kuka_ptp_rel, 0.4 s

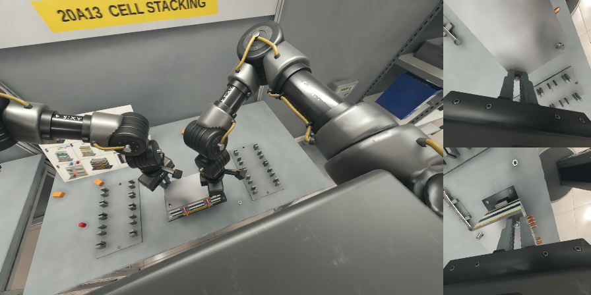R joints 96 3 -122 127 -60 -13 -50, 341 -83 1021, 0 0 -100, -98 20 0, 12. L joints 95 9 -119 112 -62 -6 48, 427 86 1021, 0 -1 -100, -62 78 -1, 12. Torso joints 915. Base. Camera 120 -26 1601, 55 -21 -81, -35 -94 0

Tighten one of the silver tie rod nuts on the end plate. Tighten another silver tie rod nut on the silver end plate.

R: PTP_REL {A1 -0.80, A2 0.40, A3 1.04, A4 -0.43, A5 -1.21, A6 0.47, A7 45.65}
R: GRIP(0.1)
L: PTP_REL {A1 1.86, A2 -0.60, A3 -3.13, A4 0.60, A5 3.82, A6 0.34, A7 -46.09}
L: GRIP(0.1)
